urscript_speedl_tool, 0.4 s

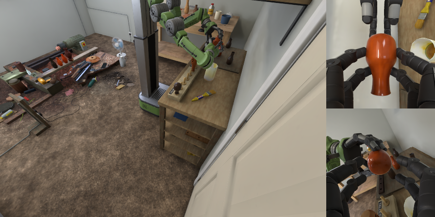R 374 410 968, 48 -1 88, 76 50 -41, 54, tips 18 -35 146, 18 35 147, -18 35 146, -18 -35 146. L 402 408 1031, 40 44 -80, -43 87 25, 43, tips 19 30 146, 18 -29 146, -18 -18 145, -18 19 145. Base. Camera 1514, 1 75 66, 100 -1 0

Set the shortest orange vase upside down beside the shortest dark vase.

speedl(in_tool([-0.003, 0.002, 0.059, 0.10, -0.02, 0.00]), a=5) # right
rq_move(165) # right
set_thumb([0.000, 0.013, 0.000]) # right
set_index([0.000, -0.013, 0.000]) # right
set_middle([0.000, -0.013, 0.000]) # right
set_ring([0.000, 0.013, 0.000]) # right
speedl(in_tool([0.000, 0.000, 0.000, 0.00, 0.00, 0.00]), a=5) # left
rq_move(198) # left
set_thumb([0.000, -0.004, -0.003]) # left
set_index([0.000, 0.006, -0.004]) # left
set_middle([0.000, 0.009, -0.005]) # left
set_ring([0.000, -0.005, -0.004]) # left
set_base([0.000, 0.000, 0.000])
